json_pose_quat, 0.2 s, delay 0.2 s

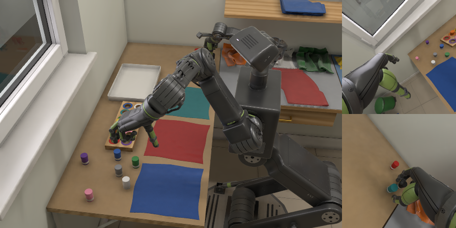R 291 -628 72, 1 0 -100, 42 -91 0, 42, tips 15 18 124, 24 76 125, 6 75 125, -10 40 66, -21 39 59. L 348 474 394, 0 0 -100, -100 0 0, 96, tips 15 12 123, 23 -106 124, 6 -106 125, -10 -40 66, -22 -39 60. Base. Camera 52 1250 1141, 19 -76 -62, -97 -23 -1
{"right": {"position": [0.291, -0.628, 0.072], "rotation": [0.000, -0.977, -0.215, -0.005], "gripper": 0.042, "thumb": [0.015, 0.018, 0.124], "index": [0.024, 0.076, 0.125], "middle": [0.006, 0.075, 0.125], "ring": [-0.010, 0.040, 0.066], "little": [-0.021, 0.039, 0.059]}, "left": {"position": [0.348, 0.474, 0.394], "rotation": [0.000, -0.707, 0.707, 0.000], "gripper": 0.096, "thumb": [0.015, 0.012, 0.123], "index": [0.023, -0.106, 0.124], "middle": [0.006, -0.106, 0.125], "ring": [-0.010, -0.040, 0.066], "little": [-0.022, -0.039, 0.060]}, "base": [0.000, 0.000, 0.000]}

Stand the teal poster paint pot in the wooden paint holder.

{"right": {"position": [0.292, -0.626, 0.072], "rotation": [0.001, -0.977, -0.213, -0.005]}, "left": {"rotation": [-0.001, -0.707, 0.707, 0.000], "little": [-0.021, -0.039, 0.060]}}
